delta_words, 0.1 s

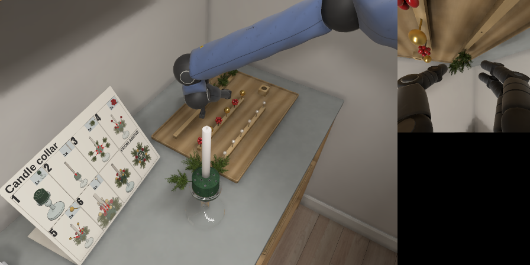R 43 803 971, 19 56 80, -97 -1 24, 72, tips 0 -48 177, 15 47 178, -15 46 178. Base. Camera 898, 0 73 68, 100 0 0

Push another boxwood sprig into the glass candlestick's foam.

R down 2 away 1 tipaway 0 open 1t500500500i500500500m500501500 B500500500
